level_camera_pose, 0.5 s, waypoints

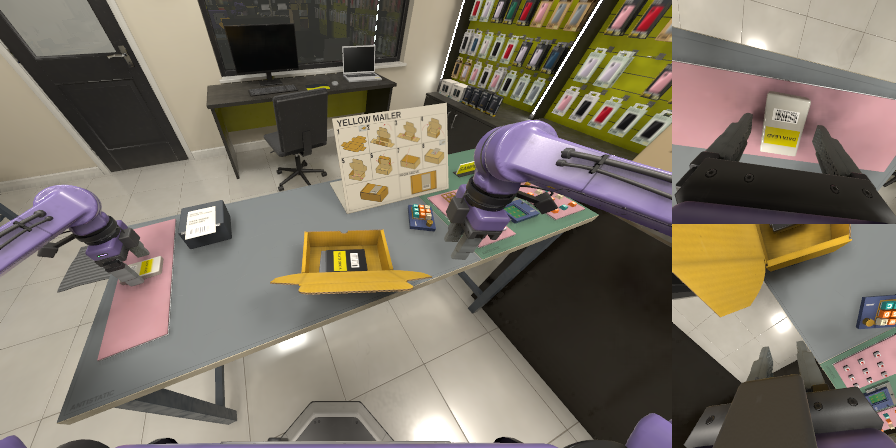R 252 367 294, 0 100 0, 4 0 100, 36. L -518 499 329, 0 100 0, -39 0 92, 85. Base. Head 0 46. Camera 530, 0 72 70, 100 0 0
R563592324500600500504500600036 L370625332500600500461500592085 B500500500 E500500

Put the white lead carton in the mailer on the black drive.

R563592324500600500503500600036 L370628332500600500461500592079 B500500501
